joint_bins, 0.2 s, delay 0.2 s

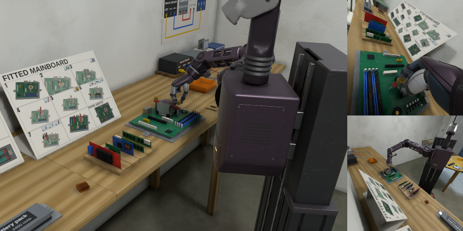R joints 77 119 -98 87 143 -55 -68, 235 -544 89, 5 17 -98, 96 25 9, 7, tips 12 27 104, 22 48 105, 5 44 104, -8 36 47, -18 35 43. Torso joints 603. Base. Camera 214 763 651, 3 -90 -43, -100 -5 5

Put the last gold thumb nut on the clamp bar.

130 127 124 128 129 130 126 0 128 128 128 128 128 128 128 128 128 128 128 128 128 128 128 128 128 128 128
